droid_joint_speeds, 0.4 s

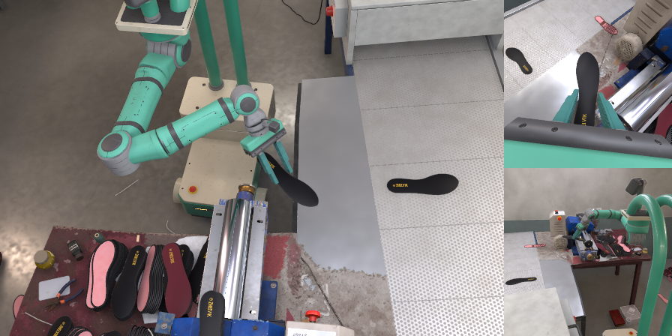R joints 8 92 -76 131 -109 89 72, 406 422 1101, 34 40 -85, 76 -64 0, 47. Camera 1235 614 2582, -49 -17 -86, -18 98 -8

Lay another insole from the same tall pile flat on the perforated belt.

[-0.46, -0.05, -0.17, -0.19, -0.16, -0.15, -0.09, 0.68]
